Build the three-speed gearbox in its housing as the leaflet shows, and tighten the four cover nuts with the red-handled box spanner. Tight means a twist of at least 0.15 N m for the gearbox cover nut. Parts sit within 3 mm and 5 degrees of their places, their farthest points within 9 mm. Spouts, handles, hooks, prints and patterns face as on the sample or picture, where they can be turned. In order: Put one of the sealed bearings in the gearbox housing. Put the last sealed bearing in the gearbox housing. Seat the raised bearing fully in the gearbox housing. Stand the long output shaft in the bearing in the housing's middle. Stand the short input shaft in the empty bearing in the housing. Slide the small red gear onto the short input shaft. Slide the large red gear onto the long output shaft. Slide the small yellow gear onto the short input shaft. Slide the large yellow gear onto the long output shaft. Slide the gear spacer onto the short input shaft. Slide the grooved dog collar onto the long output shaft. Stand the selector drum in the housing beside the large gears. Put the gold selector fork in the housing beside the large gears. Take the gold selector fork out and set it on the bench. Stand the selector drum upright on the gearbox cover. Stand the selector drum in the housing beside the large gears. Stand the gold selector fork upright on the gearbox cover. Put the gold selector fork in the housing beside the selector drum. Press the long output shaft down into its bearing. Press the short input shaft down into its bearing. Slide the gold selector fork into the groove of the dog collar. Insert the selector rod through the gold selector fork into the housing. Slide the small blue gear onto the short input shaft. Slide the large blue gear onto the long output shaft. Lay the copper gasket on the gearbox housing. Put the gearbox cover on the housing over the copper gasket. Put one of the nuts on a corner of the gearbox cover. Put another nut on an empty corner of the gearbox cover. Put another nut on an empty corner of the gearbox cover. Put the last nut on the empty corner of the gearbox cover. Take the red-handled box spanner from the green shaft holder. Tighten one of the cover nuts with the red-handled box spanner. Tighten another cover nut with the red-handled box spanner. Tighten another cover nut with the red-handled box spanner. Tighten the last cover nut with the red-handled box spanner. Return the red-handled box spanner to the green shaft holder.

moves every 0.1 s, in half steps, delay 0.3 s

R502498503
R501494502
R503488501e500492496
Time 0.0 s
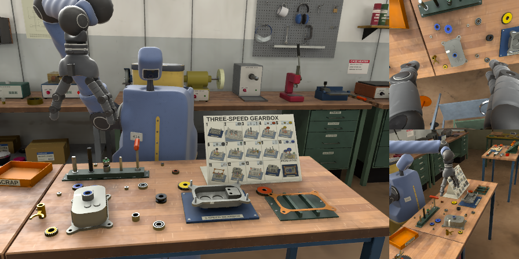C518 R420559454500600501600500491152t500408677i515590678m485590678e360475553

R504478502e500482496
R504470502e498472494
R502462503e498466494
R501454502e501460497
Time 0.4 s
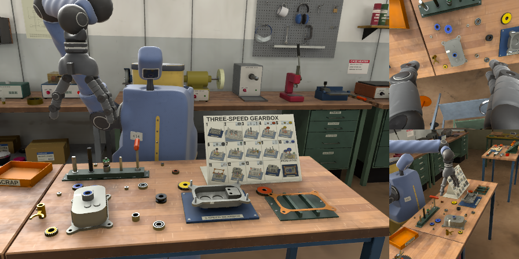C518 R420557454500600501600500491152t500408677i515590678m485590678e361475553

R501446502e507458500
R504448502e506458498
R504450502e503458498
R504456502e501460494
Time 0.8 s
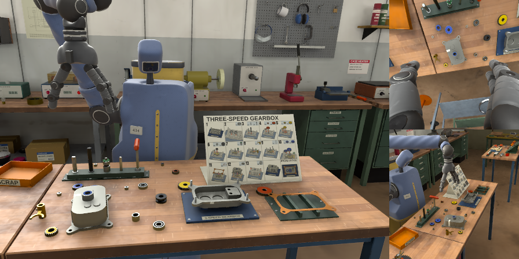C518 R420549454500600501600500491152t500408677i515590678m485590678e361467553

R502460503e498462494
R502460503e498462494
R504454502e501460497
R504456502e500460496
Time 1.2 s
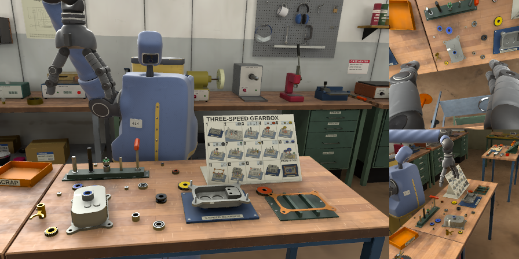C518 R420538454500600501600500491152t500408677i515590678m485590678e362458554

R504456502e500460496
R502458503e498460494
R502456503e500460496
R504456502e498462494
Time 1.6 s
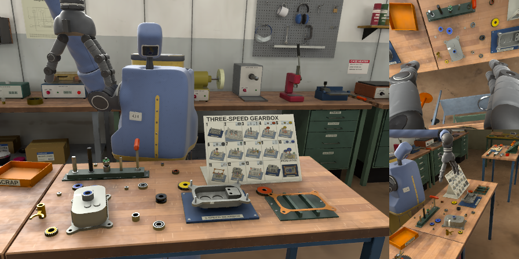C518 R420529454500600501600500491152t500408677i515590678m485590678e362449554

R504456502e501460494
R503456501e501460494
R501454502e500460496
R502456503e500462496
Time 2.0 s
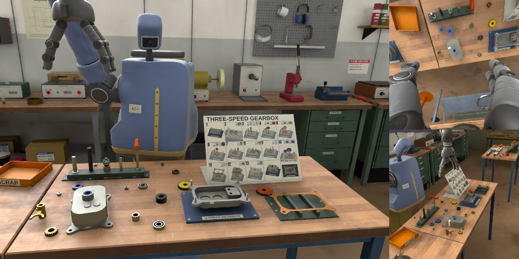C518 R420520454500600501600500491152t500408677i515590678m485590678e362439554

R502458503e500462496
R504460502e498462494
R504460502e498462494
R504456502e500460496
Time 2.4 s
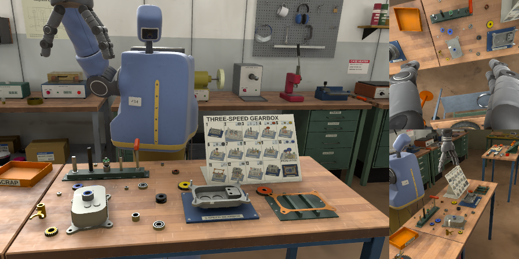C518 R420511454500600501600500491152t500408677i515590678m485590678e362430554

R504454502e500460496
R502456503e498460494
R502462503e496462493
R504472502e492468491
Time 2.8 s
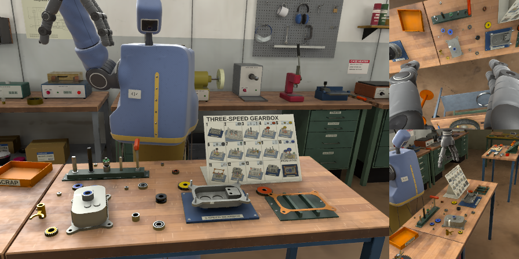C518 R420502454500600501600500491152t500408677i515590678m485590678e362422554

R504480502e495480492
Re498492494
hold
hold
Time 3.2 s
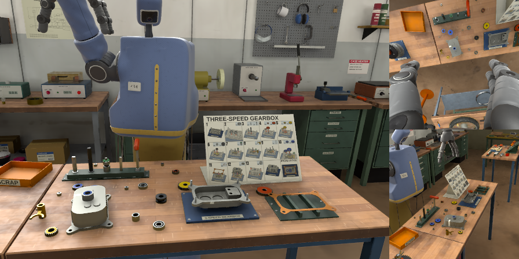C518 R420496454500600501600500491152t500408677i515590678m485590678e361413553

hold
R502492503
R502484503e500490496
R504476502e498480494
R504468502e498470494
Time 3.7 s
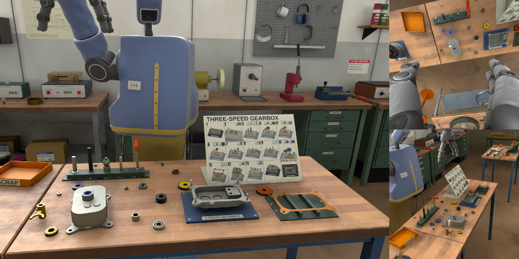C518 R420495454500600501600500491152t500408677i515590678m485590678e360412553

R504460502e501464494
R502450503e502458496
R502444503e506456498
R504446502e506458498
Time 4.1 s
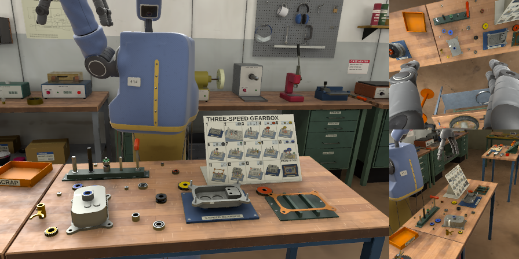C518 R420490454500600501600500491152t500408677i515590678m485590678e360408553

R504452502e504460495
R504458502e501462494
R504458502e502462496
R504458502e501462497
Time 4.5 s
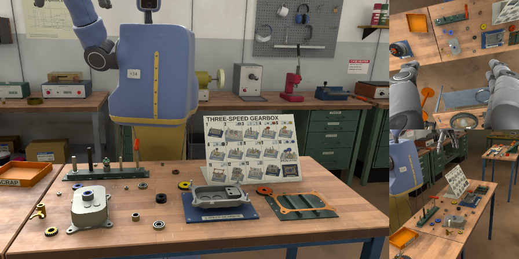C518 R420479454500600501600500491152t500408677i515590678m485590678e361398554

R503458505e498462494
R503458505e500462496
R504456502e501462494
R504458502e500462493
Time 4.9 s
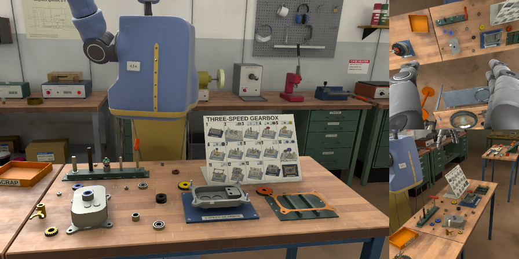C518 R420470454500600501600500491152t500408677i515590678m485590678e362389554

R504458502e500460496
R504454502e501458497
R503456505e498460494
R503456505e498462494
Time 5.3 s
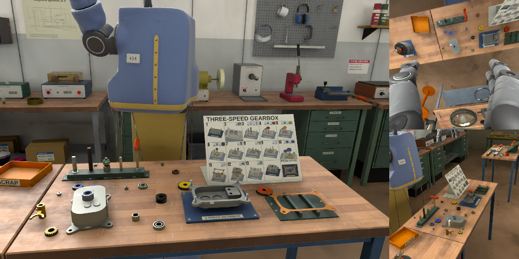C518 R420461454500600501600500491152t500408677i515590678m485590678e362380554

R504456502e501462494
R504456502e502460496
R504458502e501460494
R504456502e500460493
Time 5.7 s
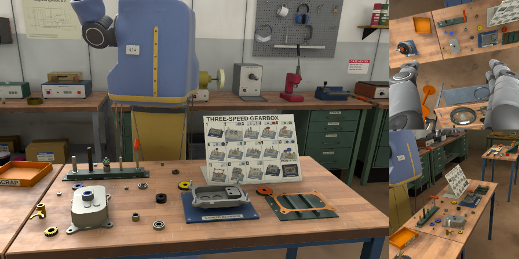C518 R420452454500600501600500491152t500408677i515590678m485590678e361371554

R504456502e498460494
R502456503e498460494
R502456503e500462496
R504456502e501462494
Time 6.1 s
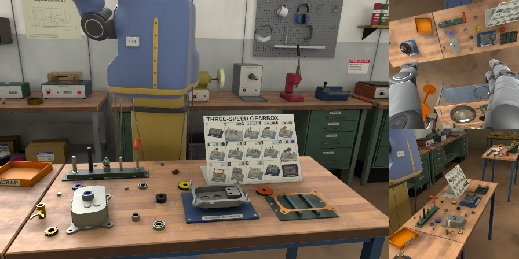C518 R420443454500600501600500491152t500408677i515590678m485590678e362362554

R505462504e497464492
R505470504e491468489
R502482503e493480490
R501490502e498492494
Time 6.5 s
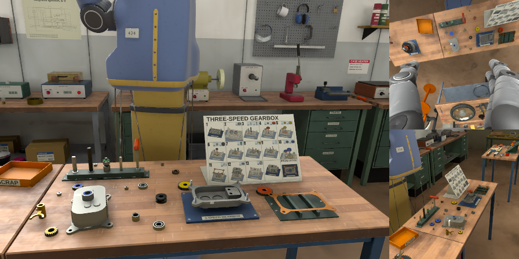C518 R420434454500600501600500491152t500408677i515590678m485590678e361353554

hold
hold
R505496504
hold
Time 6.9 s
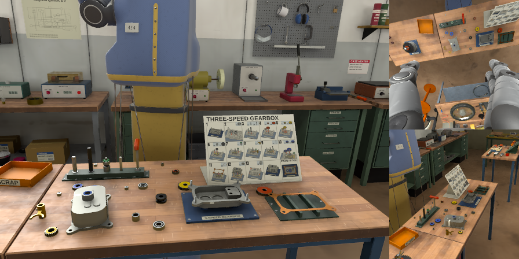C518 R420431454500600501600500491152t500408677i515590678m485590678e360348553

hold
B498504501
B495511503
B491520505
B487529507
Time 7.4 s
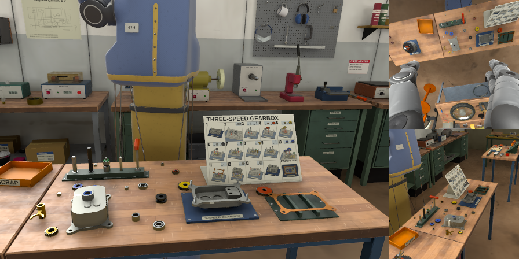C518 R420431454500600501600500491152t500408677i515590678m485590678e360348553

B483537509
B480544511
B477550512
B475555513
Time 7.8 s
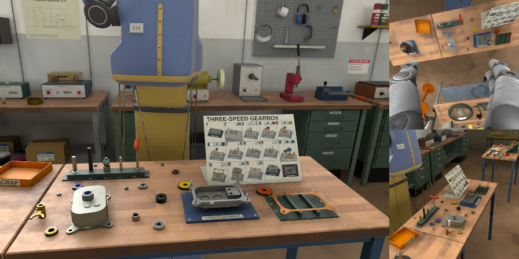C518 R430431456500600501600500492152t500408677i515590678m485590678e370348555

B473559515
B471562516
B471563516
B471563515
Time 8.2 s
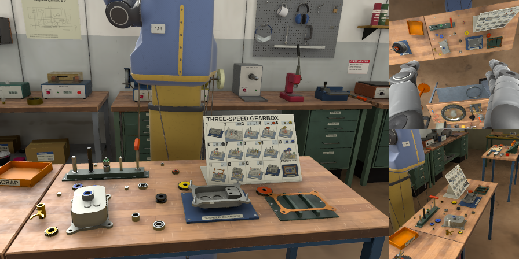C518 R459431464500600501600500496152t500408677i515590678m485590678e394348560

B471562515
B472560515
B474556514
B477550512
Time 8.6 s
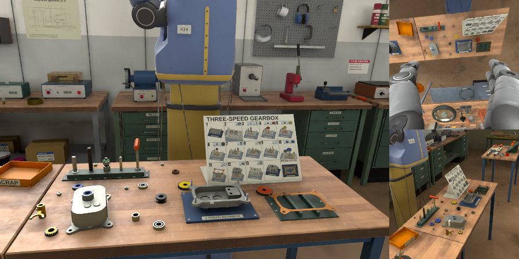C518 R494431475500600501600500500152t500408677i515590678m485590678e424348567

B479545511
B483537509
B486530508
B490521506
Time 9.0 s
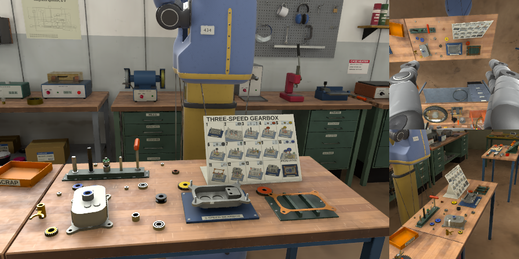C518 R525431486500600501600500504152t500408677i515590678m485590678e452348575

B494513503
hold
hold
hold
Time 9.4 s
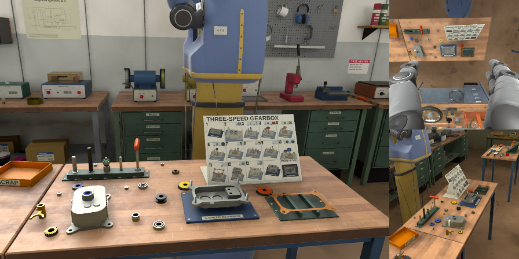C518 R543431493499600501600501507152t500408677i515590678m485590678e467348580

hold
hold
hold
hold
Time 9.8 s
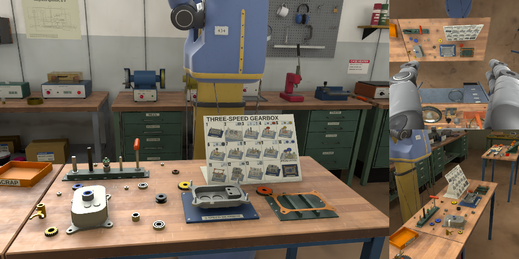C518 R543431493500600501600500507152t500408677i515590678m485590678e468348581

hold
hold
hold
hold
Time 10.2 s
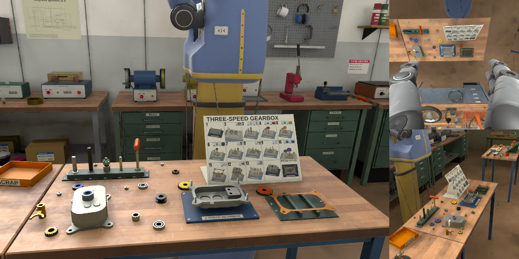C518 R544431493500600501600500507152t500408677i515590678m485590678e468348581

R502502503
R500510500
R491522494
R482534488501500502500
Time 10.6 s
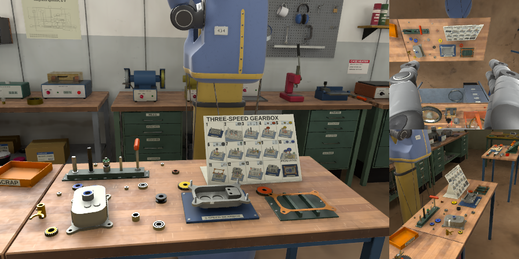C518 R543431493500600501600500507152t500408677i515590678m485590678e468348581

R475546483
R471556481501500502500
R465568480501498502500e459536451
R461578480e453544445
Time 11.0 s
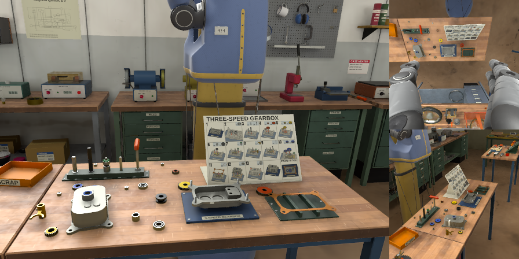C518 R541436491499600501600501507152t500408677i515590678m485590678e465350578

R457588478499500503500e448550445
R456592481e448554445
R454600484501498502500e441560443
R451608487e437566443
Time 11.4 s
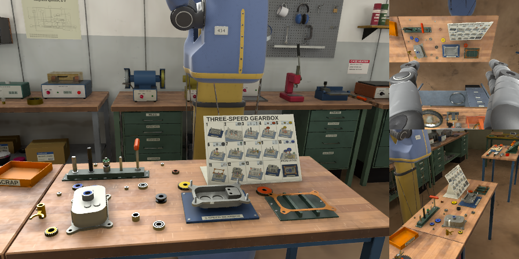C518 R532451486498600502600502508152t500408677i515590678m485590678e457357569

R450614489e436570446
R453614494e435574451
R453616502e435580454
R454614506e435580459
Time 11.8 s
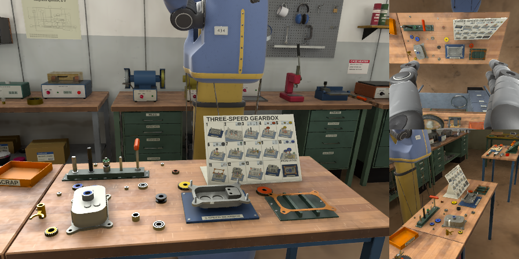C518 R522473481497600503600503509152t500408677i515590678m485590678e444369557

R457612511e436582463
R459606514497500499500e437580469
R463602519e438580474
R466596522499500498500e441576479
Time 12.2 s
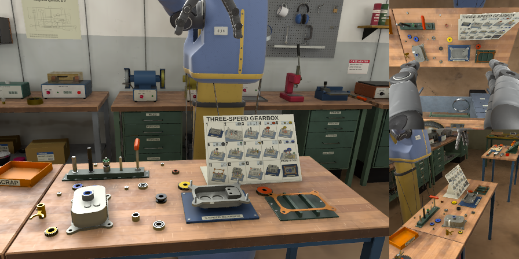C518 R511499481497600503600503508152t500408677i515590678m485590678e431385548

R469590525499500498500e447574484
R471580526e450570489
R475568523497502499500e455562493
R479560523496502498500e462554496
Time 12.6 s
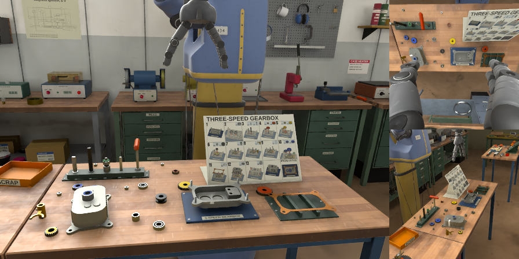C518 R502522484498600502600502508152t500408677i515590678m485590678e418401543

R484550523e466546498
R487540520e473540499
R491528515e478532500
R496520512
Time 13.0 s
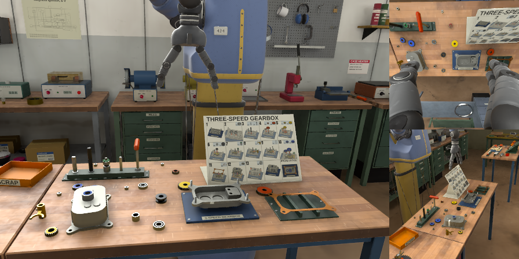C518 R496538488499600501600501508152t500408677i515590678m485590678e409413541

R500508507
R500500504500502500500
hold
hold
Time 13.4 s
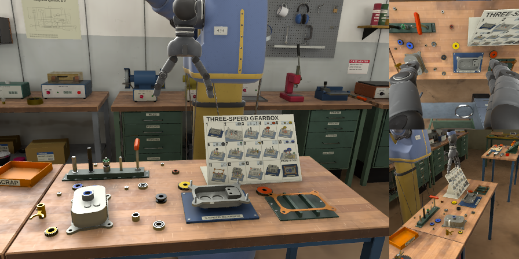C518 R493545491500600500600500508152t500408677i515590678m485590678e405420541

hold
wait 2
R505496504
R506494506
hold
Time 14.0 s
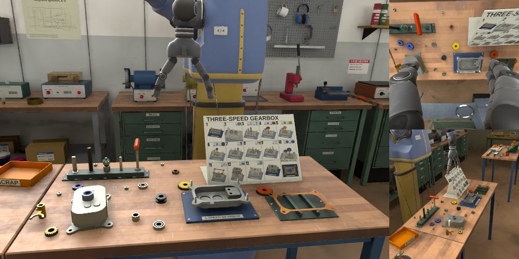C518 R493546492500600500600500507152t500408677i515590678m485590678e405420541

hold
hold
R497504502500496500500t500507500i500493500m500493500
R492514503500492500500t500512500i500488500m500488500
R487530501500488500500t500511500i500489500m500489500
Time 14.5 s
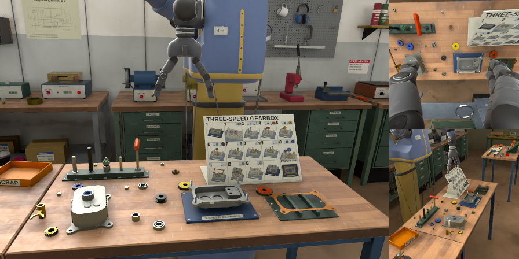C518 R494545492500600500600500507152t500408677i515590678m485590678e405420541

R482544502500484500500t500509499i500490499m500490499
R475556502500480500500t500507499i500489499m500489499
R472562501497476499500t500506500i500489500m500489500
R471566502497472499500t500506500i500488500m500488500e469560501
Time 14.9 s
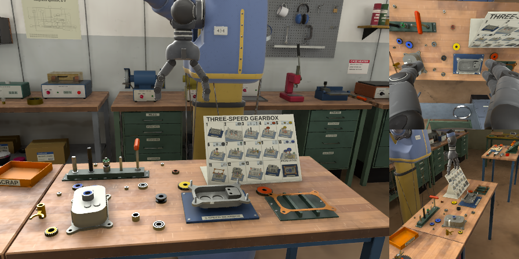C518 R492549492500600501599500512138t500419677i515579679m485579679e404422541

R469562503498470501500t500507500i500487500m500487500e469564501
R467562505500468500500t500508500i500488500m500488500
R466562503500466500500t500508500i500488500m500488500e468560506
R465560501498466501500t500509500i500488500m500488500e465570508
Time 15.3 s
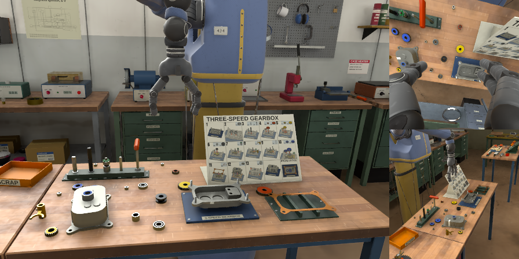C518 R486563492500600500596500529117t500427677i515566678m485566678e399431540

R463560502498466501500t500509500i500488500m500488500e470560510
R462560503498466501500t500510500i500488500m500488500e477538512
R462560503498466501500t500510500i500488500m500488500e474548515
R462560503500466500500t500510500i500488500m500488500e469562518
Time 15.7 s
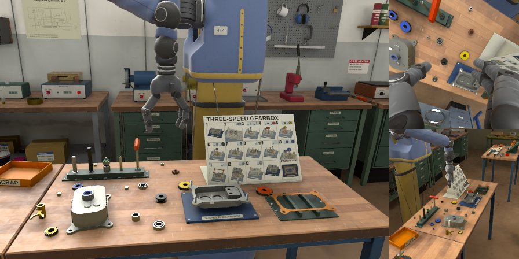C518 R478577492500600500585500552092t500437677i515551678m485551678e393444541

R462560501500466500500t500511500i500488500m500488500e467570519
R465560501497468499500t500512500i500488500m500488500e471566518
R465562501498470501500t500512500i500488500m500488500e478552517
R469562503498472501500t500512500i500495500m500495500e488540510
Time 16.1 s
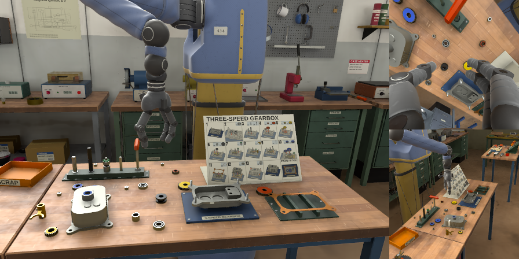C518 R469591492500600501569500573065t500449677i515537678m485537678e388454544

R473564503498472501500t500512500i500495500m500495500e493534504
R478562500498474501500t500512500i500497500m500497500
R482566502500478500500t500502500i500499500m500499500
R491558504499486498500t500503499i500495499m500495499
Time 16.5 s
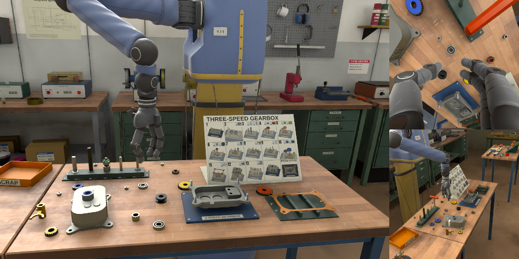C518 R461605492500600500550500587038t500463677i515524678m485524678e384466547

R494546502497492499500t500504500i500499500m500499500
R498534504e492550510
R499520503t500504500e492542510
R500512504t500502499i500498499m500498499e498520504
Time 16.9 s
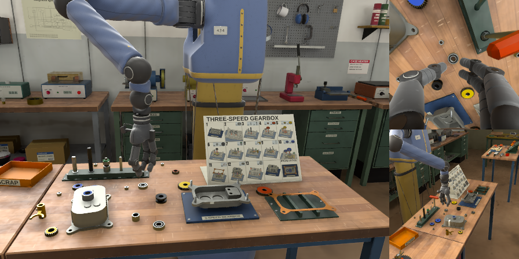C518 R457619491500600500535499594028t500471677i515521678m485521678e384472546

R504502500t500502500i500501500m500501500
R504500502i500501500m500501500
hold
hold
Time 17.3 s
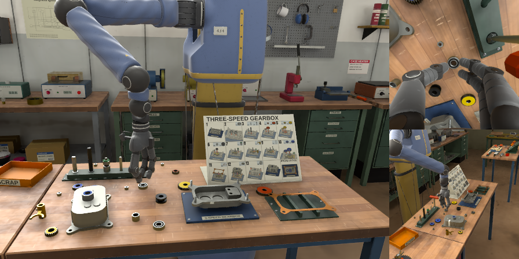C518 R456625492500600500534500594021t500477676i515520678m485520678e384478547

hold
hold
R503500501
R503504501
R503506501
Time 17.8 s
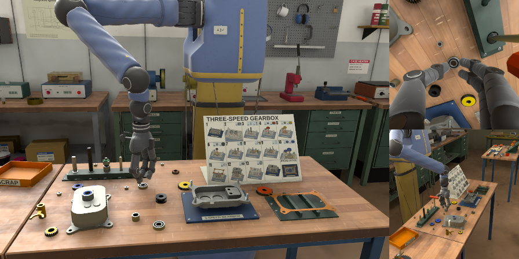C518 R456625492500600499534500594020t500478677i515521678m485521678e384479547

R503508501
R504508502
R504510502501500502500
R504508500
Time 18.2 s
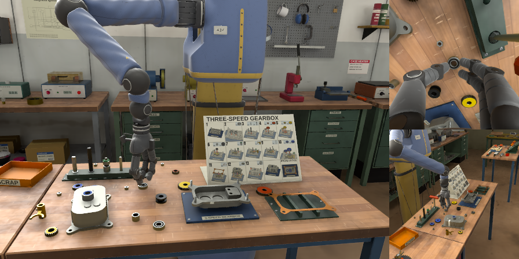C518 R457627491500600499534500594020t500478677i515521678m485521678e384479546

R504508500
R503508501
R502508503
R501496502
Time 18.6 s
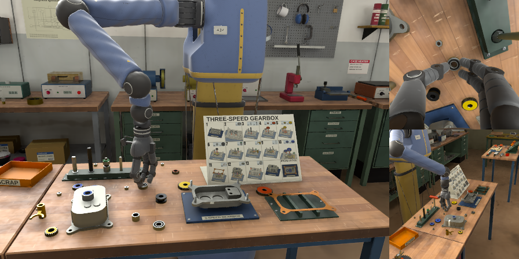C518 R457630491500600500534500594020t500478677i515521678m485521678e386481545

hold
R502498503
hold
Rt500499500
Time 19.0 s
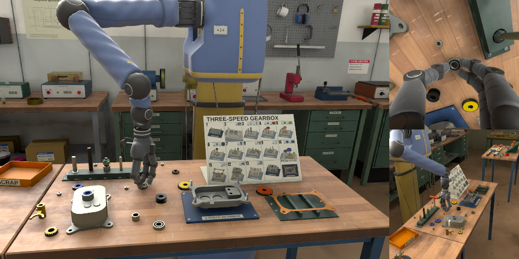C518 R457630491500600500534500594020t500478676i515521678m485521678e386482545

hold
Rt500501500i500499500m500499500
Rt500504500i500496500m500496500
hold
Rt500505500i500495500m500496500
R501500502t500505500i500495500m500496500
Rt500505500i500494500m500495500
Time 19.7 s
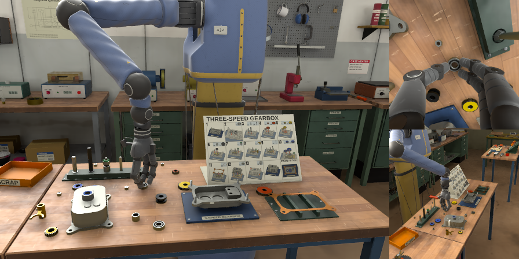C518 R457630491500600500534500594018t500479676i515520678m485520678e386482545

R501500502t500505500i500499500m500501500
Rt500505500i500500499m500501500
R502500503t500503499i500495498m500497499
R502500503t500506497i500491497m500492498
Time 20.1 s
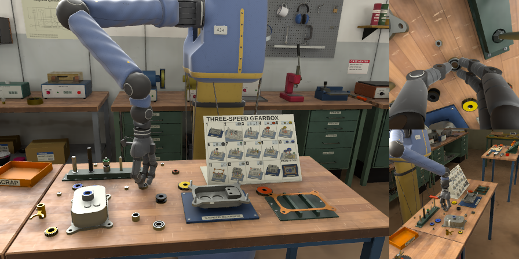C518 R457630491500600500534500594011t500484677i515518679m485516678e386481545

Rt500510495i500487496m500488496
hold
hold
R502486503
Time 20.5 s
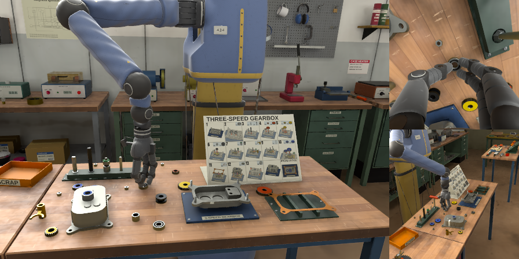C518 R457630491500600500534500594010t500485677i515518679m485516679e386481545

R506470501500498500500
R523446492500488500500
R547428484500478500500
R579424471500466500500
R600434459500458500500
